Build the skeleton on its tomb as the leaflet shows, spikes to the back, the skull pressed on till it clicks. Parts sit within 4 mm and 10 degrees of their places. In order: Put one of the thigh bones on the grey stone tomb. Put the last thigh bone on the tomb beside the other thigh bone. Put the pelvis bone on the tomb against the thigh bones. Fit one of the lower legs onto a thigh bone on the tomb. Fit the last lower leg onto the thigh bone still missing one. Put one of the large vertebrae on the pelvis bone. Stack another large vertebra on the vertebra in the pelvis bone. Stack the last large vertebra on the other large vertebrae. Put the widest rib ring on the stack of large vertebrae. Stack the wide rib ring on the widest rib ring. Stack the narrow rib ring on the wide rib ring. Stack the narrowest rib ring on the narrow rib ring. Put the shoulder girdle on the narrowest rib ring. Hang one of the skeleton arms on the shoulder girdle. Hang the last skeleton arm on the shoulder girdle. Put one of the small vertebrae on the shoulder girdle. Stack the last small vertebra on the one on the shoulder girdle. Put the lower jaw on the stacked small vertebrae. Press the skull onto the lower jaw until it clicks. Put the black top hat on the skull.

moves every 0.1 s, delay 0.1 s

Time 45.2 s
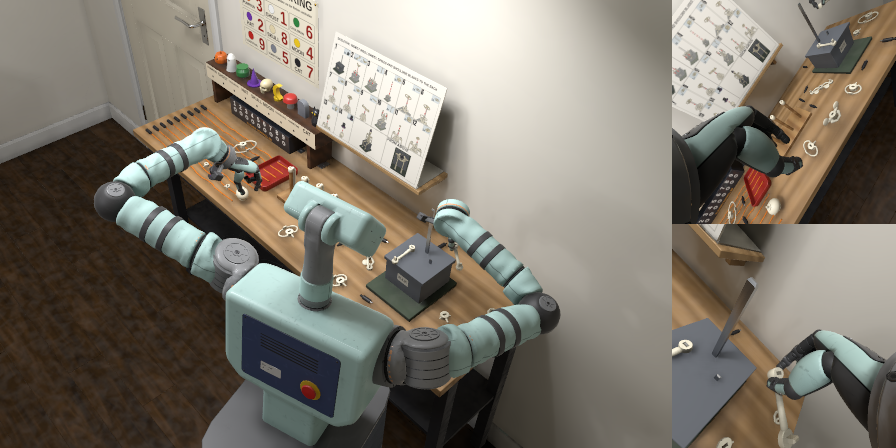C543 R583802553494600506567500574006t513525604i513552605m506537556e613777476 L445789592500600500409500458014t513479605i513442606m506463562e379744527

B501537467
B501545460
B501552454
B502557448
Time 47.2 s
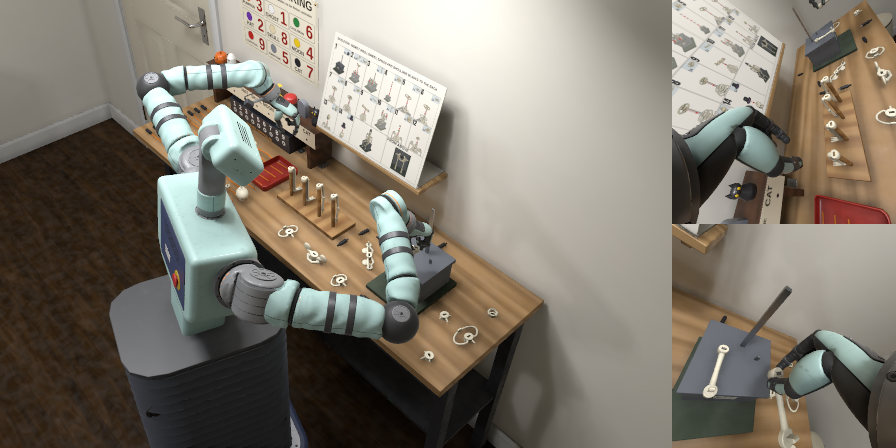C543 R557802550498600508598500522006t513525605i513552605m506537557e537777468 L468790661500600499402500518014t513479605i513442606m506463562e376744645

hold
R499499501
R503504501499503500500
R508509502498506499500
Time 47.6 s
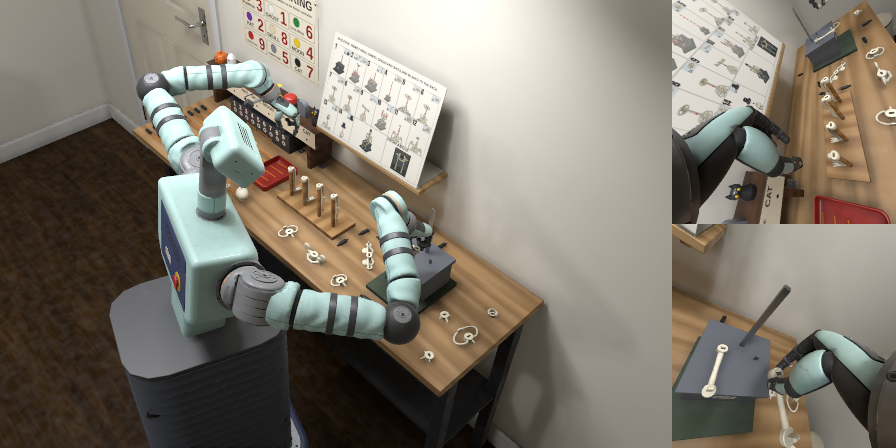C543 R557802550499600508598500522006t512525605i513552605m506537557e537777468 L468790661500600499402500518014t513479605i513442606m506463562e376744645

R513514504497510499500
R515518505495512499500 L500498498
R516518506495513499500
R515517506496513499500
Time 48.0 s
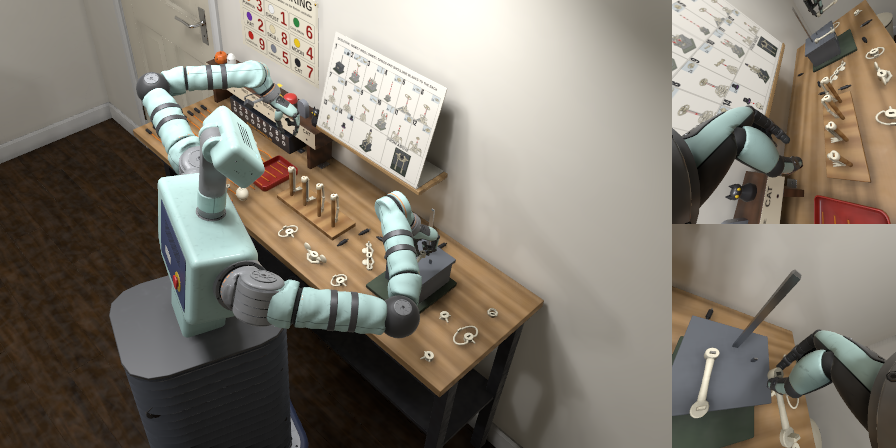C543 R563809552500600502600500508006t512525605i513552605m506537557e538779475 L468790661500600500402500518014t513479605i513442606m506463562e376744645

R512514504496510499500t501505499
R509510502498506500500t501507498i501493498
R504505500499503500500t501508498m500500499
Rt501505499i501495499
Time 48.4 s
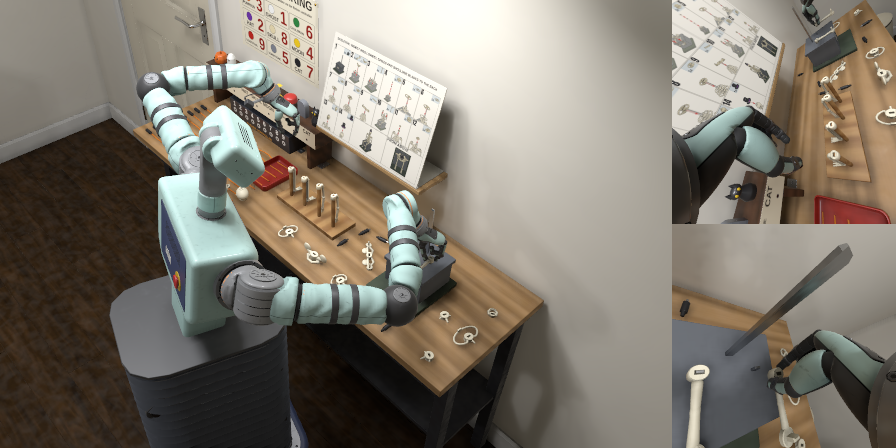C543 R569816554499600497600500493005t513526605i513552605m506537557e537780483 L468790661500600499402500518014t513479605i513442606m506463562e376744645

hold
hold
Rm500500501
hold
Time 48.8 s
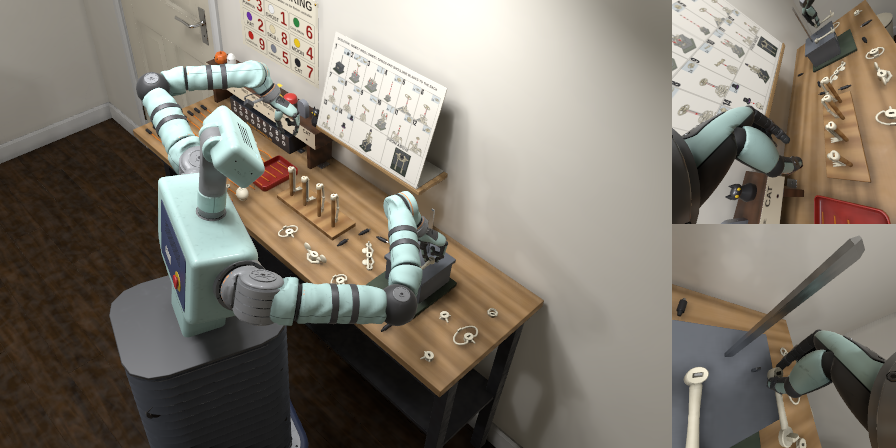C543 R569816554500600496600500492006t513526605i513552606m506537557e537780483 L468790661500600499402500518014t513479605i513442606m506463562e376744645

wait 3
R500499505500501500500
R501499510499502501500
R501500509
R500502506499501500500
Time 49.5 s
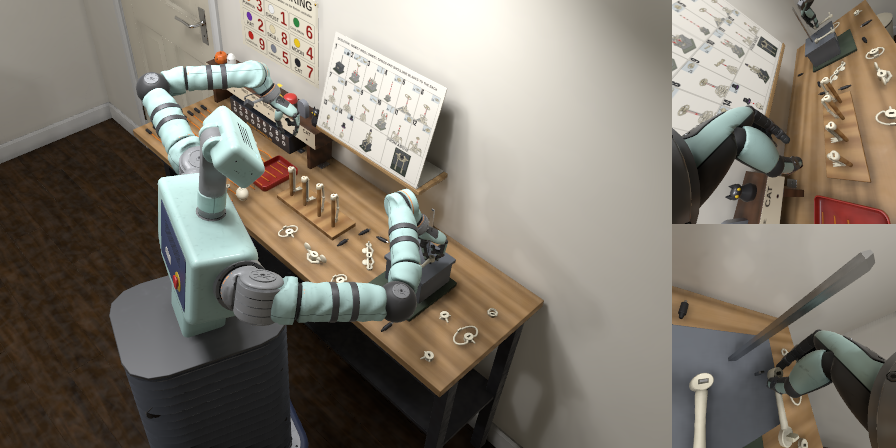C543 R569816557499600495600501491006t513526605i513552606m506537557e537780486 L468790661500600499402500518014t513479605i513442606m506463562e376744645

R499503503
R499503500501500500500
R500503498
R500503498
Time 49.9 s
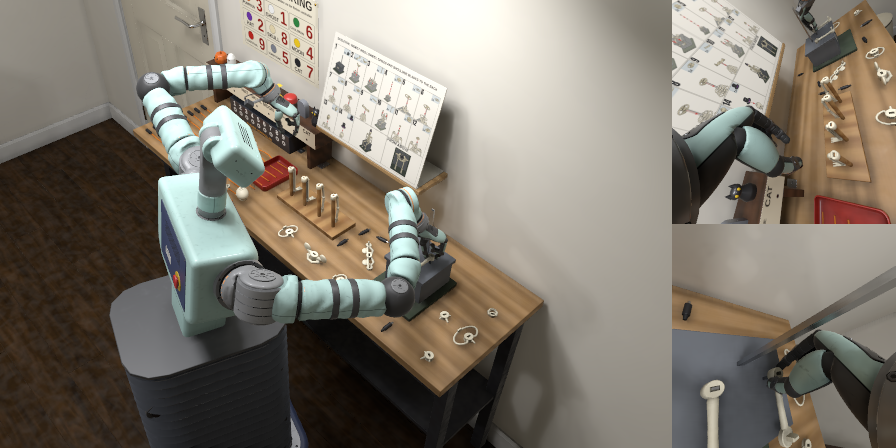C543 R570818559499600495599501490006t513526605i513552606m506537557e537781489 L468790661500600499402500518014t513479605i513442606m506463562e376744645

R499503499
R499503499
hold
hold
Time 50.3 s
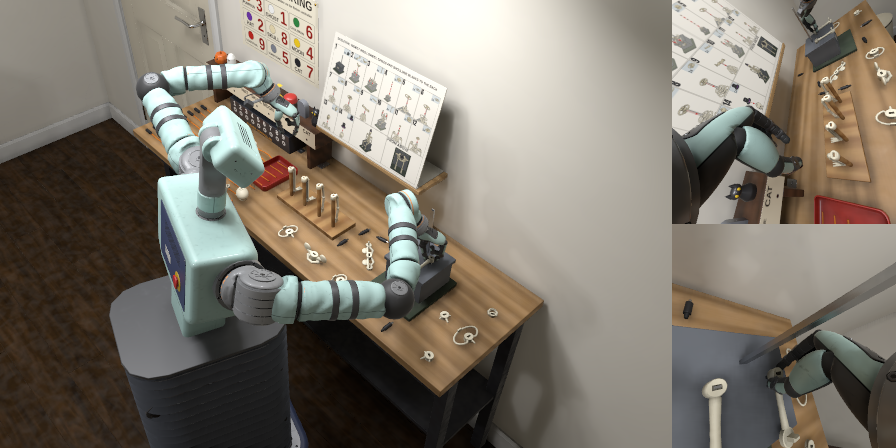C543 R570820559499600495599501490006t513526605i513551606m506537557e537782489 L468790661500600499402500518014t513479605i513442606m506463562e376744645

hold
R499503498
R499507498
hold
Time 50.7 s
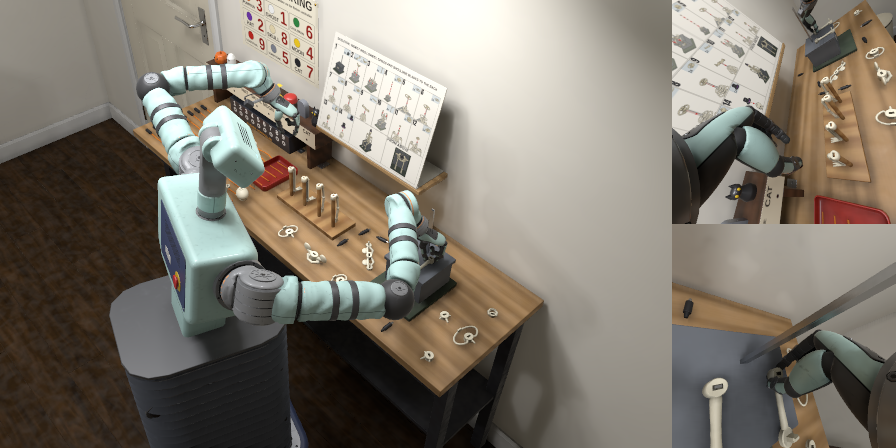C543 R570822559499600495599501490006t513526605i513551606m506537557e536783488 L468790661500600499402500518014t513479605i513442606m506463562e376744645

R500500498
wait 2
Rt501504499i500497499
Rt500502500i500499500
Rt500499500i500501500
Rt500499500i500502500
Rt500498500i500502500
Rt500498500i500503500
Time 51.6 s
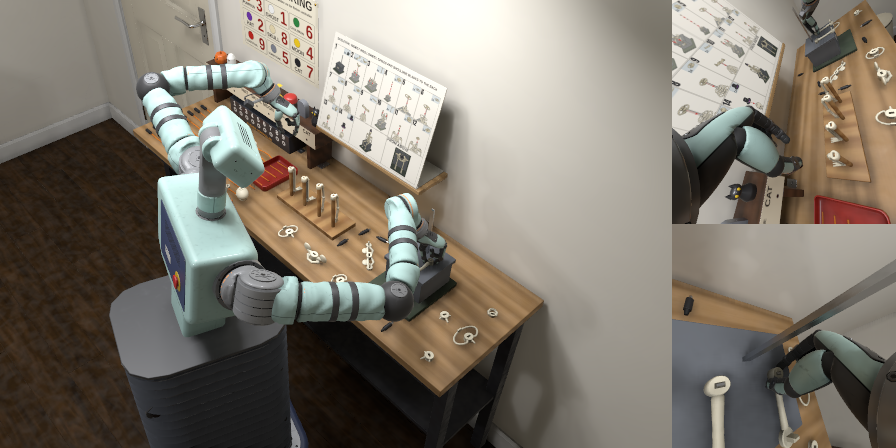C543 R570822558499600495599501490008t514524605i513553606m506537557e536783488 L468790661500600499402500518014t513479605i513442606m506463562e376744645

Rt500495500i500506500m500500501
Rt499496499m500500502
Rt499498499i499505499m500499503
Rt499501500i499501500m500500504
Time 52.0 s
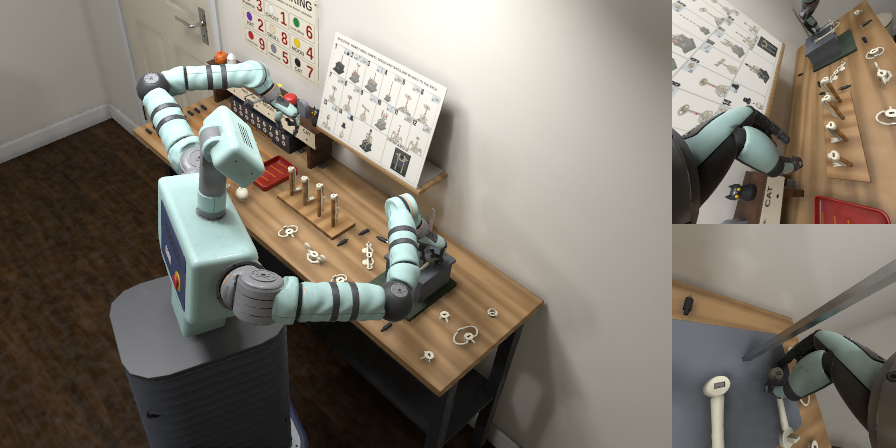C543 R570823558499600495599501490015t513520605i513558606m506537558e536783488 L468790661500600499402500518014t513479605i513442606m506463562e376744645

R499497499t500501500
R499488498500498500500t500501500i500499500
R499477496501496500500t500497500i500502500
R498469491503493500500t500496500i500504500
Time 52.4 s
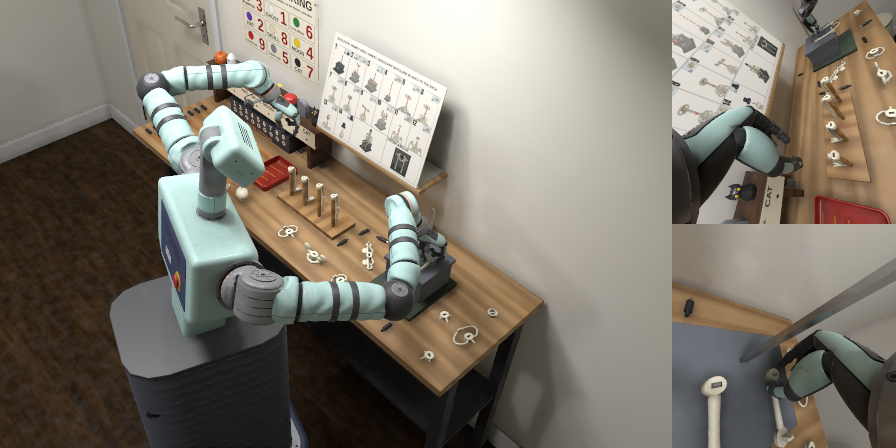C543 R570819558499600495600501492014t513521605i512558605m506537562e537782488 L468790661500600499402500518014t513479605i513442606m506463562e376744645

R497466488504490500500
R493472491504490500500i500502500
R487481495503492501500
R480491501503491501500
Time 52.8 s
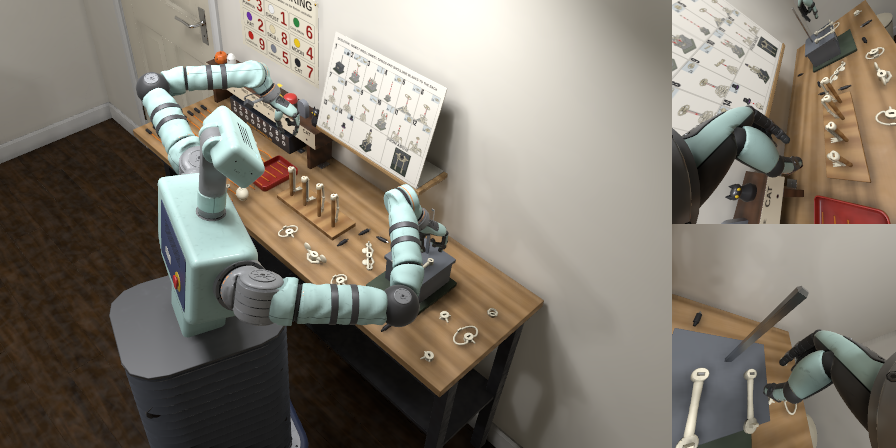C543 R567807555500600501600500506020t513517605i512562605m506537562e538777480 L468790661500600499402500518014t513479605i513442606m506463562e376744645

R474499505504490501500
R467506508505487501500
R463510511506484501500
R462513512506484502500e496524499
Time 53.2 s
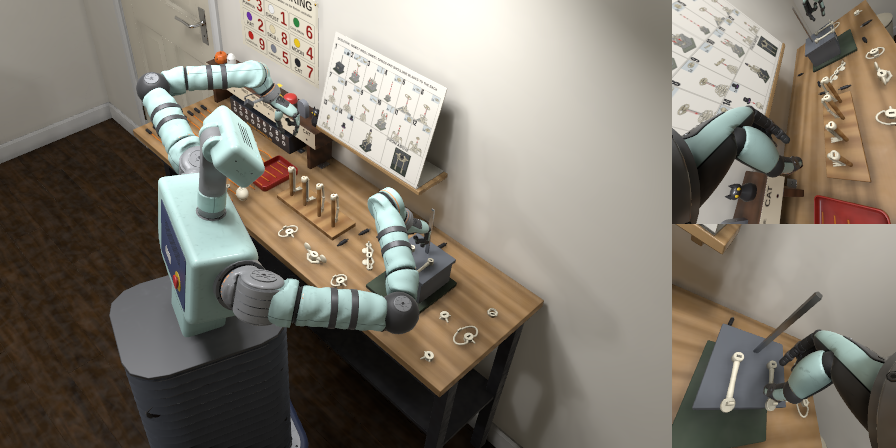C543 R555808559498600507597500524020t513517605i512562605m506537562e538779476 L468790661500600499402500518014t513479605i513442606m506463562e376744645

R463515512506484503500
R464516513506483503500
R465515513506483503500
R465516513506483504500
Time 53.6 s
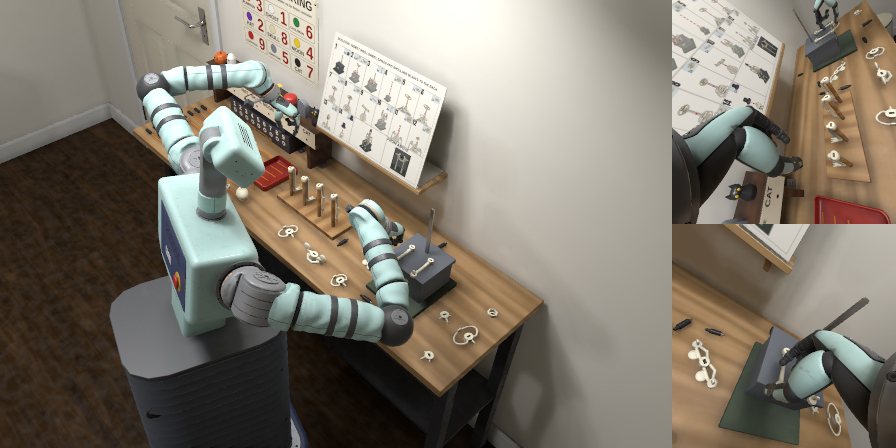C543 R538815565492599515588500548020t513517605i512562605m506537562e536789476 L468790661500600499402500518014t513479605i513442606m506463562e376744645

R465516513505483504500
R464516513505483505500
R464517513505483505500
R463517514505483505500
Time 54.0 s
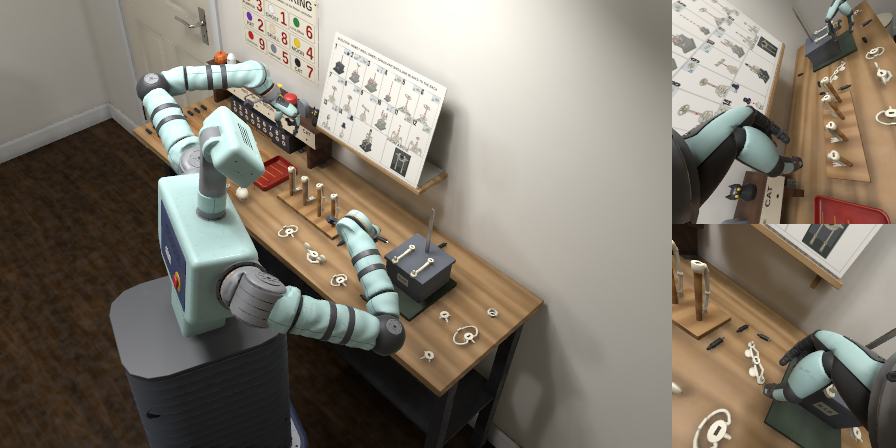C543 R522823572481596519572501569020t513517605i512562605m506537562e532799477 L468790661500600499402500518014t513479605i513442606m506463562e376744645

R462517515505483505500
R461518515504484505500
R463517514503486505500
R470513511503489504500
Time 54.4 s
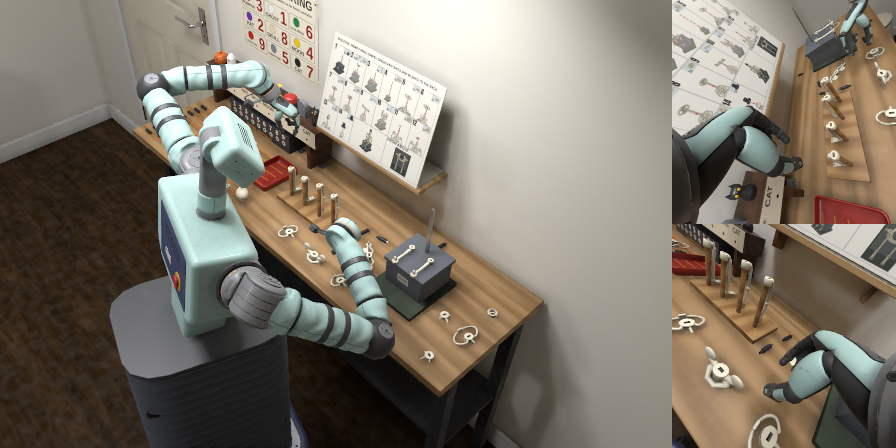C543 R505831579470594518552500585020t513517605i512562605m506537562e527809481 L468790661500600499402500518014t513479605i513442606m506463562e376744645

R479508507502493503500
R489504503
hold
hold
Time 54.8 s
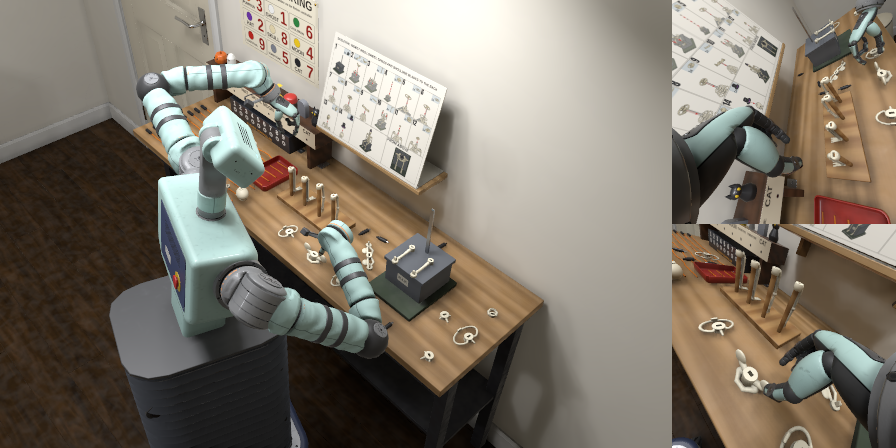C543 R497835582465592517544500590020t513517605i512562605m506537562e524813485 L468790661500600499402500518014t513479605i513442606m506463562e376744645

hold
R493503502500499500500
R486508506
R483510508
R483512507501500500500
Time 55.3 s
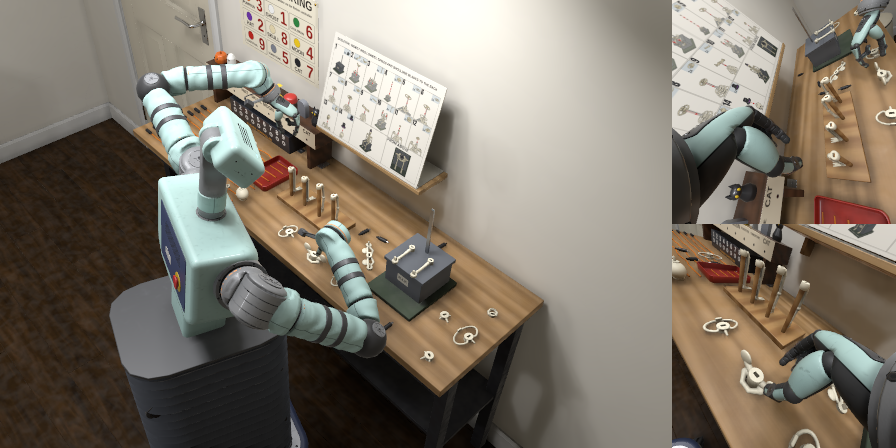C543 R493838584465592516544500590020t513517605i512562605m506537562e521816488 L468790661500600499402500518014t513479605i513442606m506463562e376744645

R486513505
R491513503
R496511500
R498508499
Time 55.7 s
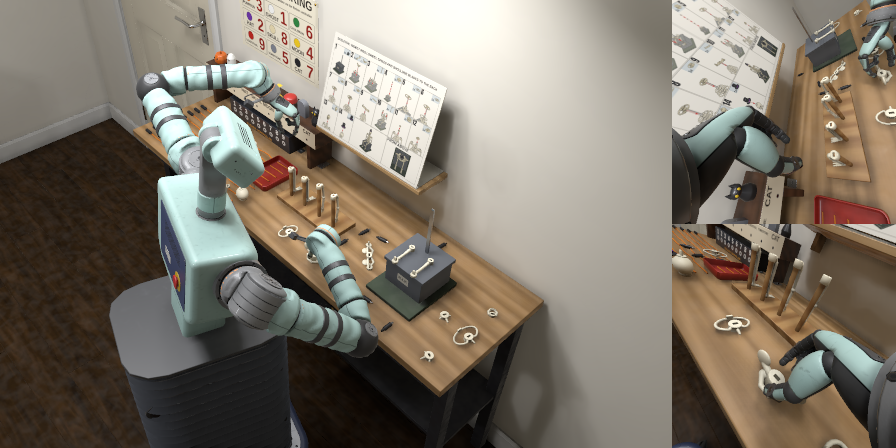C543 R488843587465592517544500590020t513517605i512562605m506537562e518820489 L468790661500600499402500518014t513479605i513442606m506463562e376744645

R499504499
hold
hold
Rt500504500i500497500
Rt500506500i500495500
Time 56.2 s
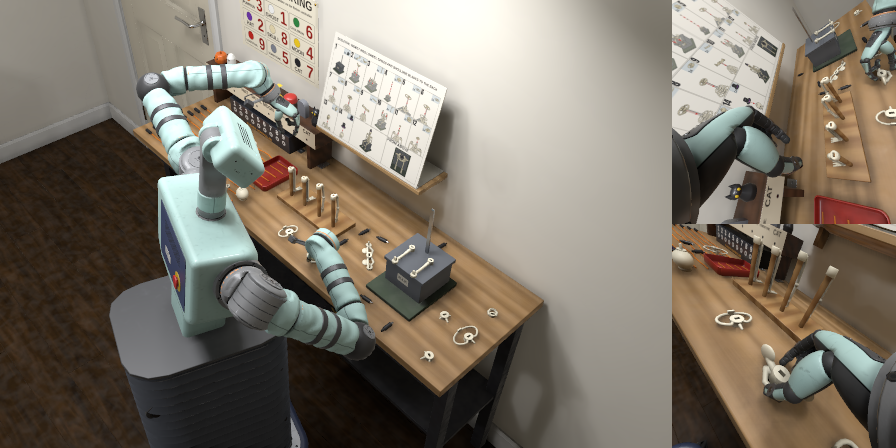C543 R488846587465592517544500590020t513517605i512562605m506537562e517821489 L468790661500600499402500518014t513479605i513442606m506463562e376744645

Rt500506500i500495500
Rt500505500i500494500
Rt500505500i500494500
Rt500504500i501494500
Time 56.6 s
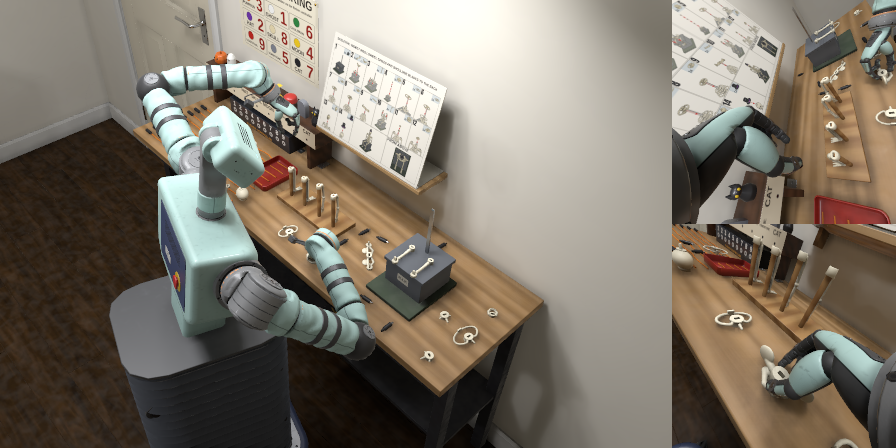C543 R488846587465592517544500590010t513523605i513556606m506537562e517821489 L468790661500600499402500518014t513479605i513442606m506463562e376744645

Rt500501500i500498500
Rt500504498i501495498
Rt500507498i501493498m500500497
Ri501493498
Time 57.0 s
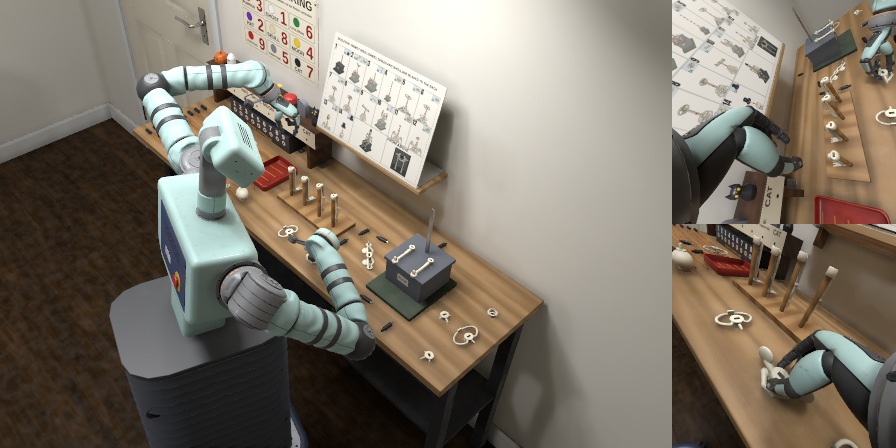C543 R488846587465592517544500590008t513524604i513554605m506537561e517821489 L468790661500600499402500518014t513479605i513442606m506463562e376744645

Rt501508498i501493498
Rm500500497
hold
Rt501505499i501495499
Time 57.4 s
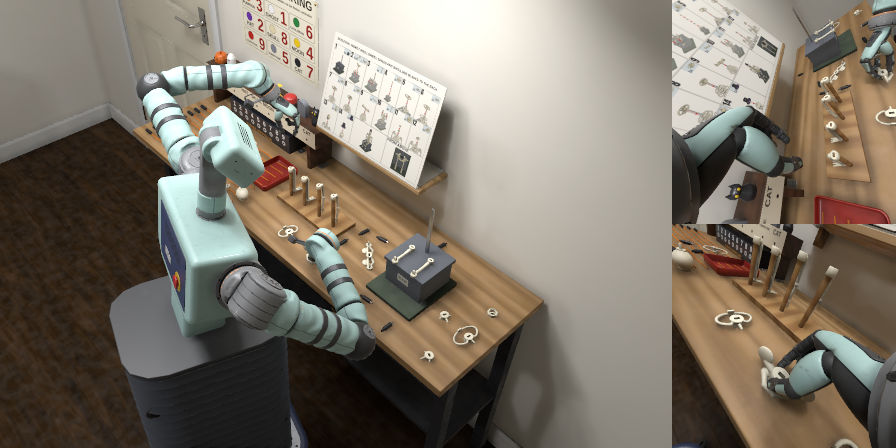C543 R488846587465592517544500590007t513525604i513553605m506537558e517821489 L468790661500600499402500518014t513479605i513442606m506463562e376744645

Rt500502500i500498500m500500501
Rt500499500i500501500m500500502
Rt500499500i500501500
Rt500498500i500502500
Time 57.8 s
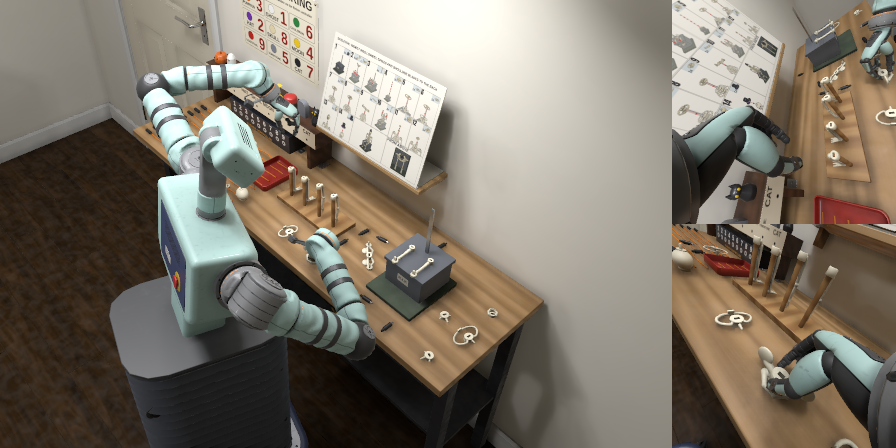C543 R488846587465592517544500590009t513524605i513555606m506537559e517821489 L468790661500600499402500518014t513479605i513442606m506463562e376744645

Rt500497500i500502500
Rt500494500i500505500m500500501
Rt500494500i500506500m500500502
hold
Rm499500502
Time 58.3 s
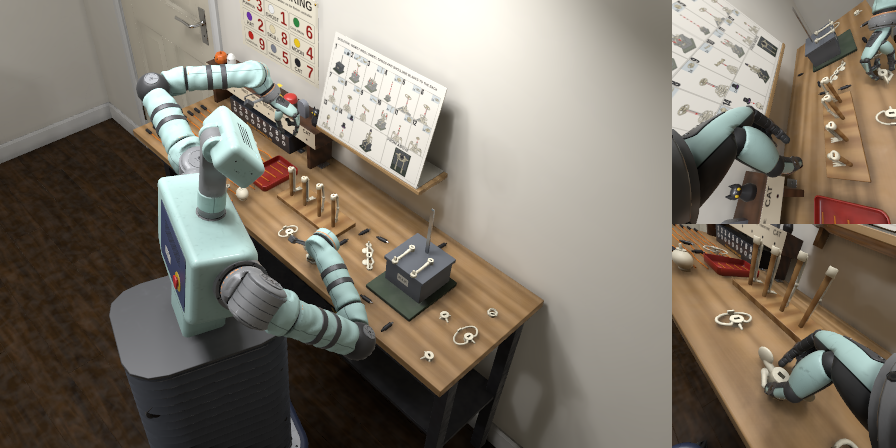C543 R488846587465592517544500590018t512518605i513561606m506537560e517821489 L468790661500600499402500518014t513479605i513442606m506463562e376744645

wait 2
Rm500500501
R503498498
R505498497t500504500i499496500
R503499497t500506500i499494500
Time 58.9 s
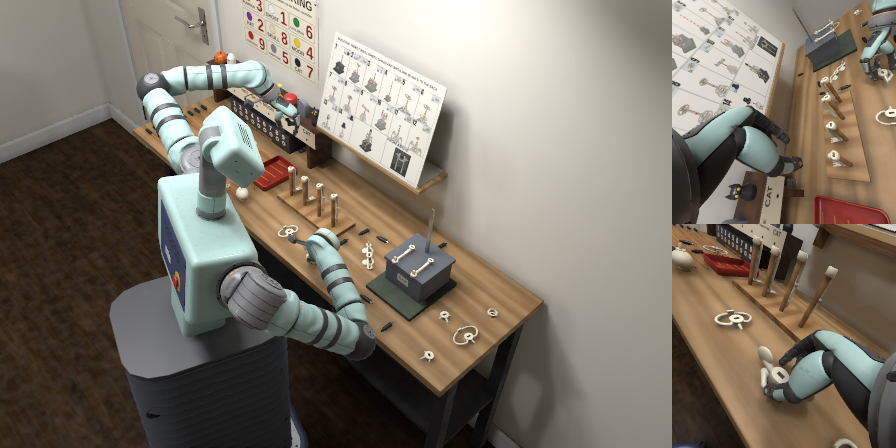C543 R489846587465592517544500590020t512517605i513562606m505537562e517821489 L468790661500600499402500518014t513479605i513442606m506463562e376744645

Ri500494500
Rt500505500i500493500
Rt500504500i501493500
Rt500504500
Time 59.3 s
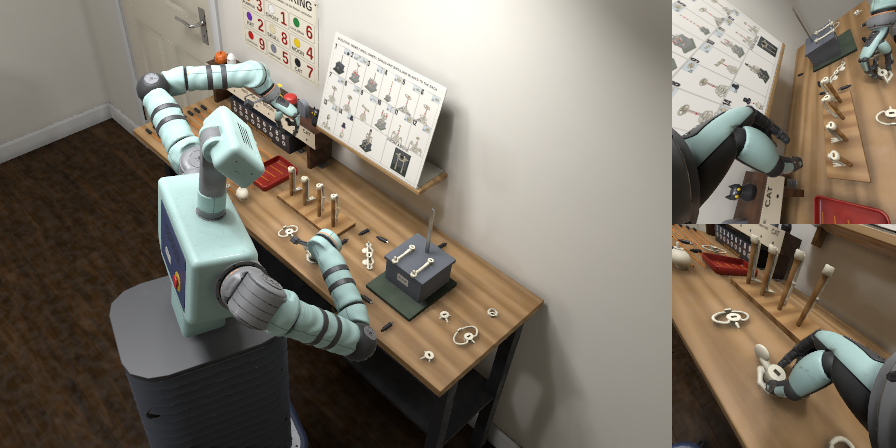C543 R490846586465592517544500590011t513522605i513556606m505537562e518821488 L468790661500600499402500518014t513479605i513442606m506463562e376744645

Rt501503499i501495498
Rt501507498i501492497m500500497
hold
Rt501509498i501492498
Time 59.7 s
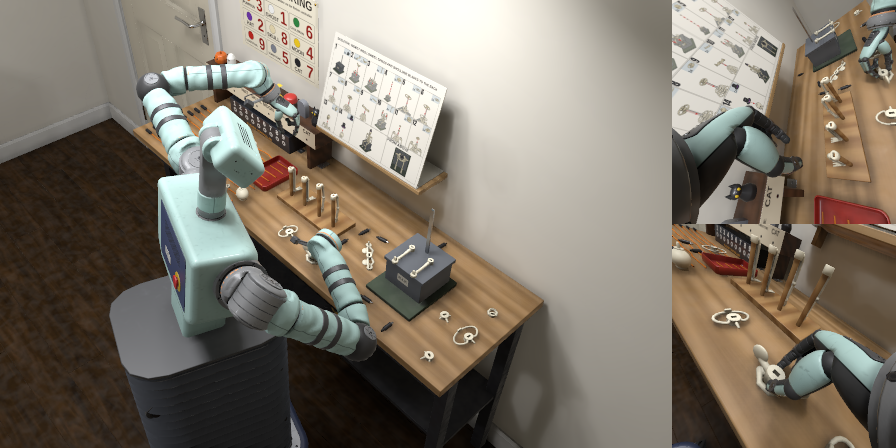C543 R490846586465592517544500590010t513522605i513553605m505537562e518821488 L468790661500600499402500518014t513479605i513442606m506463562e376744645

Rm500500497
hold
hold
R500487499t500508498m500500497
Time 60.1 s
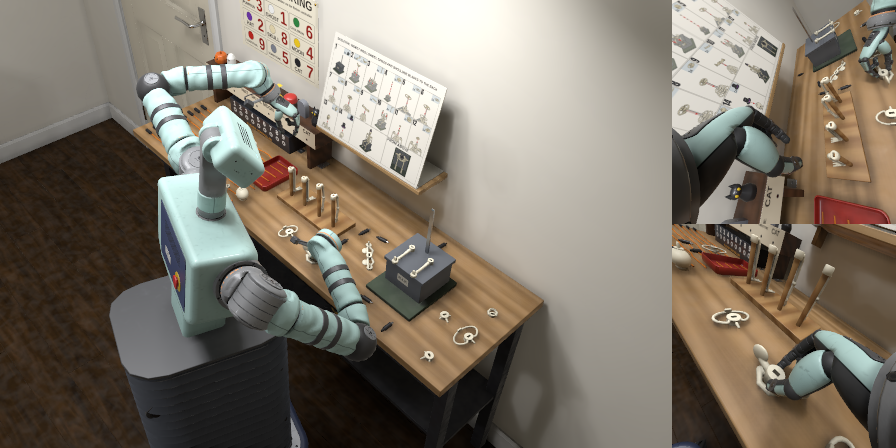C543 R490846586465592517544500590009t513523605i513553606m505537558e518821488 L468790661500600499402500518014t513479605i513442606m506463562e376744645

R500476499
R502471498
R506468497500501500500
R515466496
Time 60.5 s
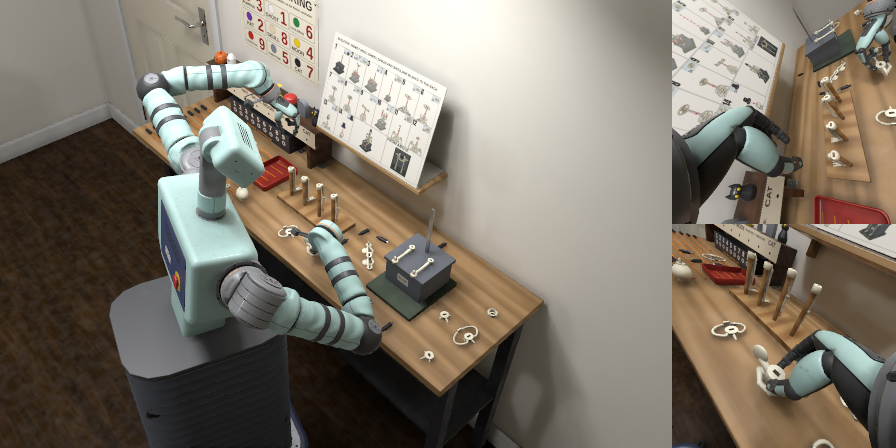C543 R491836586465592518544500590009t512523605i513553606m505537555e521817490 L468790661500600499402500518014t513479605i513442606m506463562e376744645

R525466494500501500500
R533465492
R537464492500501500500
R539464492500502501500e513474491
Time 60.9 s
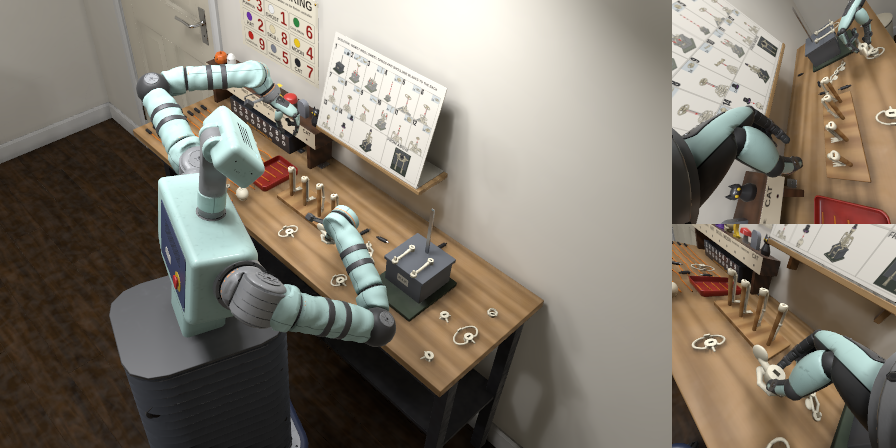C543 R503821584465592518545500589009t512523605i513553606m505537555e528806488 L468790661500600499402500518014t513479605i513442606m506463562e376744645

R539465492e511476491
R539465491500501500500e511475492
R540465491500502499500e510476493
R540465491500502500500e508476495
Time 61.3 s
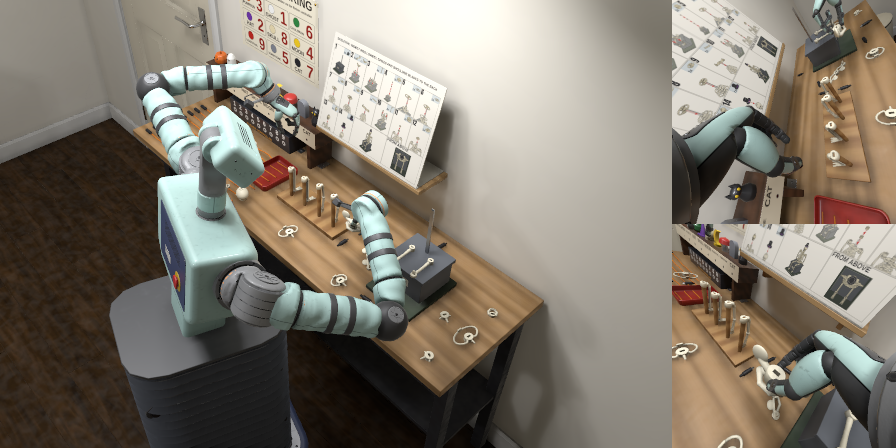C543 R523804580465592519548500588009t512523604i513553606m505537555e535792482 L468790661500600499402500518014t513479605i513442606m506463562e376744645

R540466491500502500500e506476497
R539466492e505477499
R539466491500502500500e505477502
R540467491e504478504
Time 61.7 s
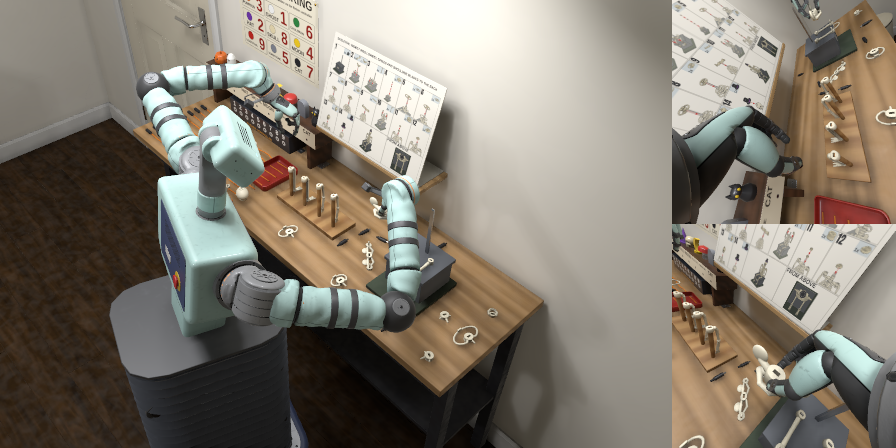C543 R539791577465592519549501587009t512523604i513553606m505537555e537784481 L468790661500600499402500518014t513479605i513442606m506463562e376744645

R541468491500502499500t502508498m500501499e503478506
R541471491500502499500e502480508
R540476491
R537484491500502500500
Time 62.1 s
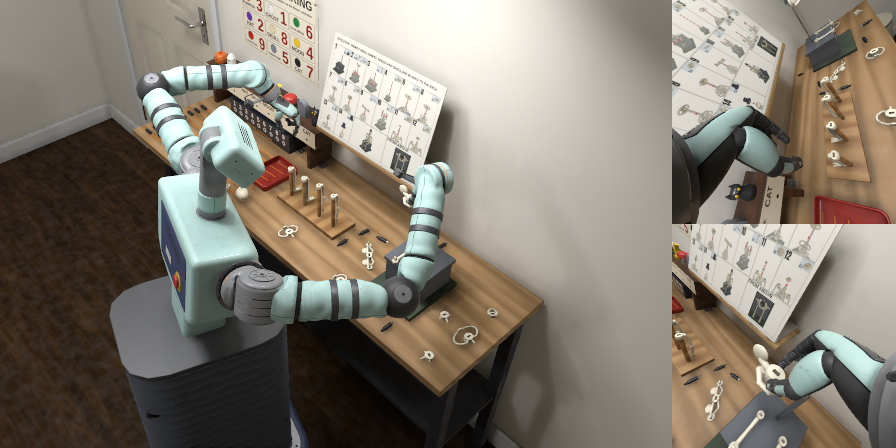C543 R557778573466592520551501586009t513523604i513553606m505538554e538774483 L468790661500600499402500518014t513479605i513442606m506463562e376744645

R533492492
R527500493500501499500
R520505495
R511505497
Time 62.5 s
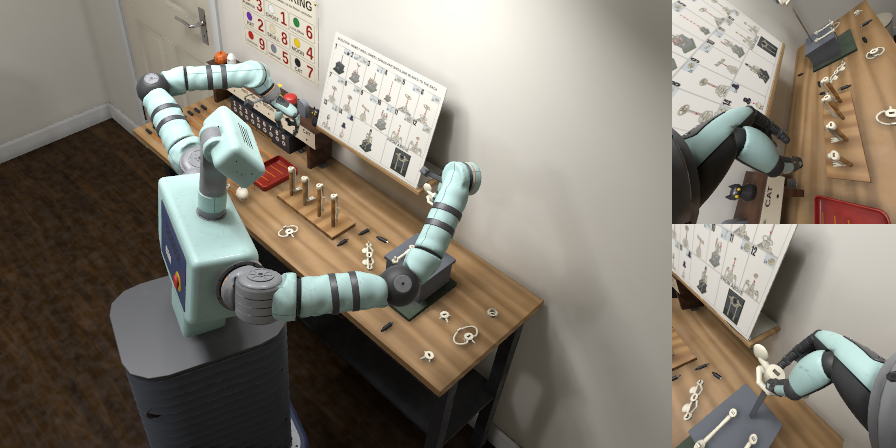C543 R572776570465592520552501585010t513523604i513553606m505538554e538769488 L468790661500600499402500518014t513479605i513442606m506463562e376744645

R503501498500501499500
hold
hold
hold
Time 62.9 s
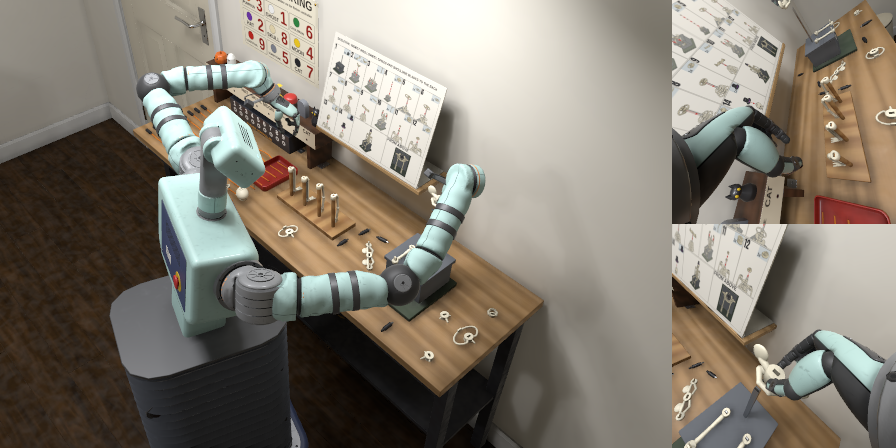C543 R573777570466592520553501585010t513523604i513553606m505538554e538769488 L468790661500600499402500518014t513479605i513442606m506463562e376744645

hold
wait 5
R493499496
R488499494501500499500
R489500494
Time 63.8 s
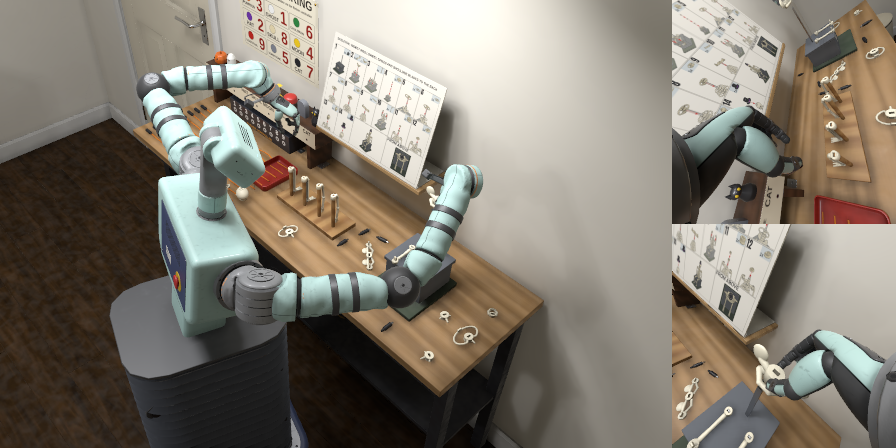C543 R571777570467592520553501585010t513523604i513553606m505538554e538770487 L468790661500600499402500518014t513479605i513442606m506463562e376744645

R492503496501500499500
R496504498
R498504498
R499503499
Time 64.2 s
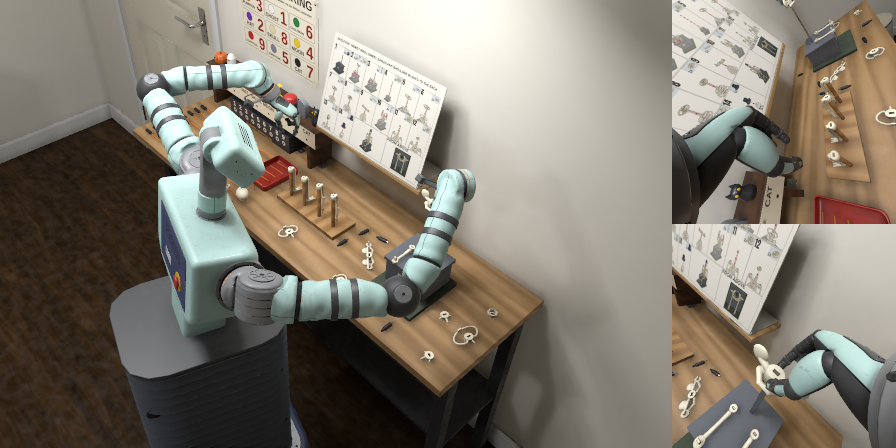C543 R569779569468592521553499585010t513523604i513553606m505538554e538773483 L468790661500600499402500518014t513479605i513442606m506463562e376744645

R499502499
R499502498
R499502498
R500501498
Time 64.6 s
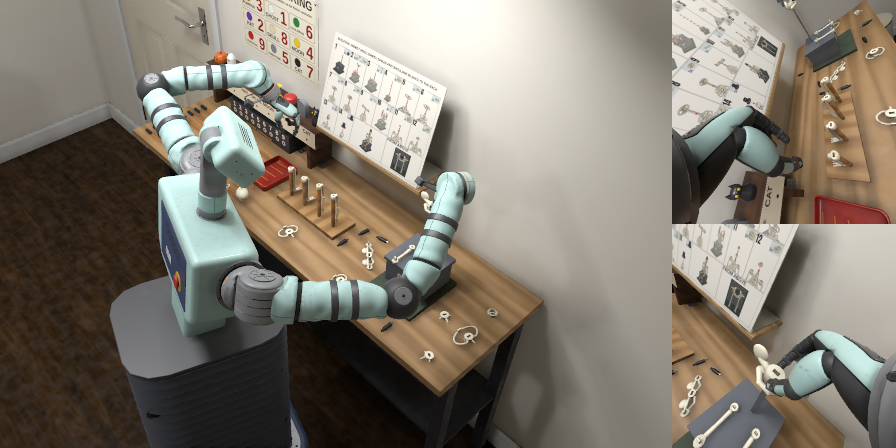C543 R569781569468592521553499585010t513523604i513553606m505538554e538774482 L468790661500600499402500518014t513479605i513442606m506463562e376744645

hold
R499499499
hold
Rt500508498
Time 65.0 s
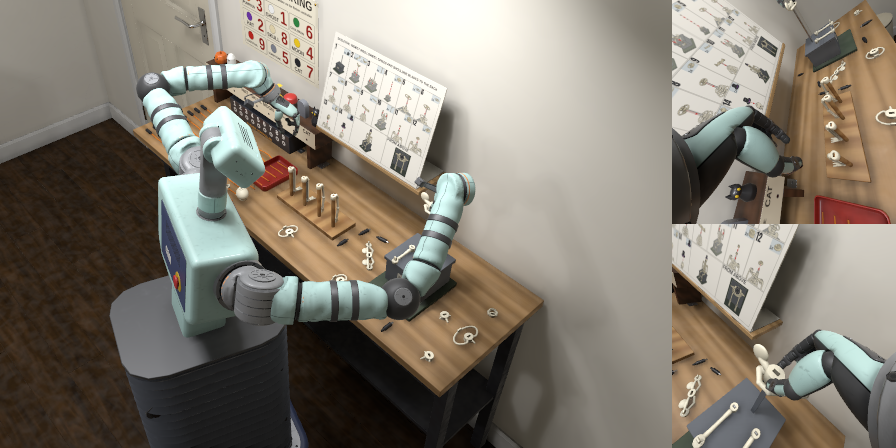C543 R569781569468592521553499585010t513523604i513553606m505538554e538774482 L468790661500600499402500518014t513479605i513442606m506463562e376744645

hold
hold
R499499498
hold
